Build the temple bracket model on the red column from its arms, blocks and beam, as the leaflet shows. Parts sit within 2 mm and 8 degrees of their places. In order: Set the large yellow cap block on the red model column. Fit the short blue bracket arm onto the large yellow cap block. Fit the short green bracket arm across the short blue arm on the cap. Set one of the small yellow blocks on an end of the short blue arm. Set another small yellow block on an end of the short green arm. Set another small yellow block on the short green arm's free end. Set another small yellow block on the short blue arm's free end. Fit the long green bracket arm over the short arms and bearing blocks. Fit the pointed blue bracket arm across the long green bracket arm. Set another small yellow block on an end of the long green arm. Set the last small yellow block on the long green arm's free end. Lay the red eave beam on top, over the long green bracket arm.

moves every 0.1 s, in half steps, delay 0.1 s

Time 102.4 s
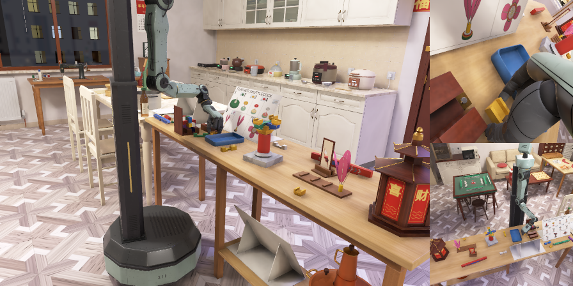C518 R502632715489598486580500439025t519526649i520587650m508553589r487548580e427553675

Rt500505500i501494500
Rt500505500i501494500
Rt500505500i501494500
Rt500504499i500494499r500500499
Rt501510497i501490497m500500497r500500497
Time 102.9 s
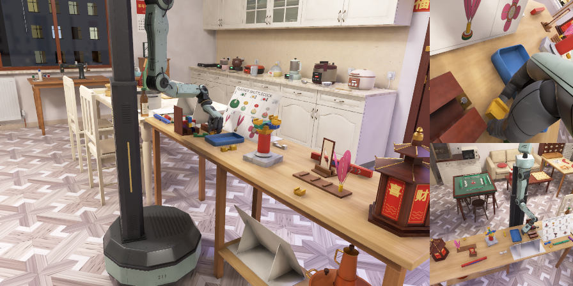C518 R502632715489598486580500439016t519532649i521580651m508553589r487548580e427553675

Rt502514496i502486496m500500496r500500496
Ri502487496m500500496r500500496
Rt501516496i502485496m500500496r500500496
Rm500500496r500500497
Rm500500496r500500497
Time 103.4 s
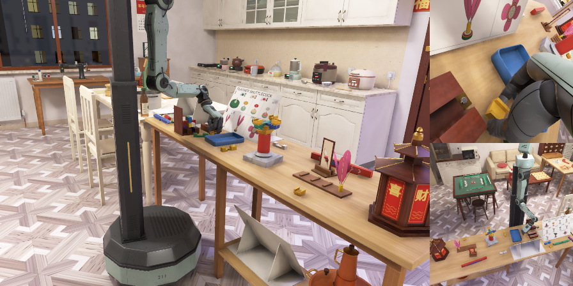C518 R502632715489598486580500439014t519532649i521578650m508553584r487548574e427553675

Rm500500496r500501497
hold
Rt503515497m500500498r500500498
Rt504515497
hold
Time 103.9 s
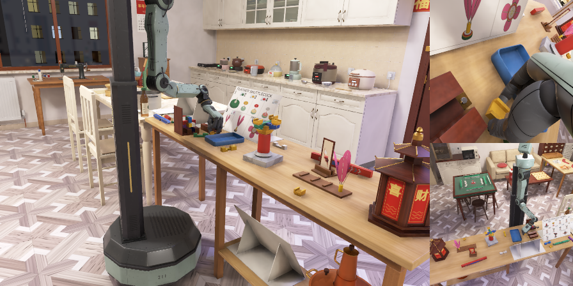C518 R502632715489598486580500439014t519532649i520578650m509553579r487549570e427553675

hold
Rt501515496
Rt500515496
hold
hold
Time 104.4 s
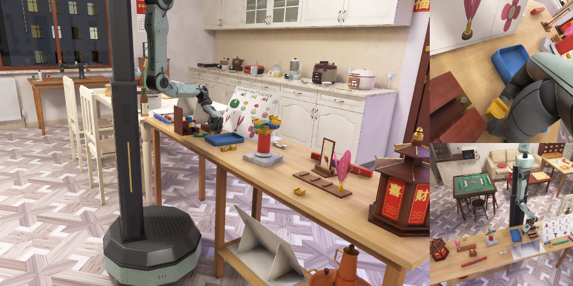C518 R502632715489598486580500439014t520533649i520578650m509553578r487549569e427553675

hold
hold
R500482500
R503464497
R520454482500494500500
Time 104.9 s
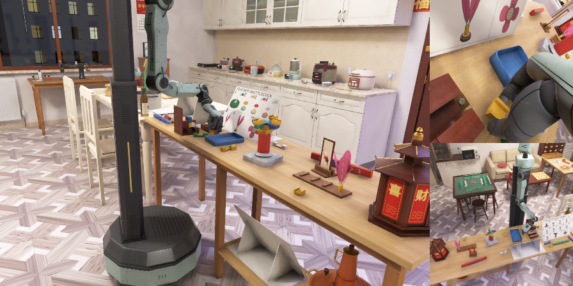C518 R502629715489599486580500439014t519533649i520578650m509553578r487549569e426553675

R540454463500488500500
R556458448500478500500
R567462439500470500500
R570468438499466498500
R570470444499464496500
